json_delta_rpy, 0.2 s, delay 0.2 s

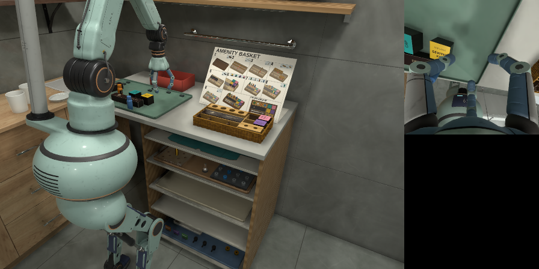R 404 45 934, 0 -1 -100, -26 -96 1, 69, tips 0 -43 146, 37 21 147, -37 21 147. Base. Camera -613 -718 1390, 77 40 -50, 47 -88 2

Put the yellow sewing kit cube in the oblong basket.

{"arm": {"position": {"x": -2.5, "y": 24.2, "z": -1.0}, "rotation": {"roll": 0.1, "pitch": -0.1, "yaw": 3.5}}}
